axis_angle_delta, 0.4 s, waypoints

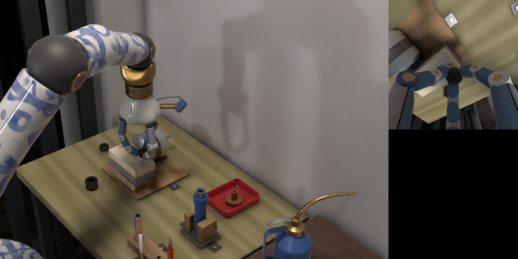R 529 168 114, -1 0 -100, -88 -48 1, 18, tips 0 -16 146, 16 9 146, -14 8 146. Base. Camera -40 -891 950, 47 70 -55, 83 -56 0

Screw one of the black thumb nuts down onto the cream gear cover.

position: 0.0 0.5 -0.4; rotation: 0.32 -0.13 0.94 1.5; gripper: 0.3; thumb: 0.0 1.4 -0.7; index: -1.8 -1.0 -1.0; middle: 1.7 -1.0 -1.0
base: 0.0 0.0 0.0
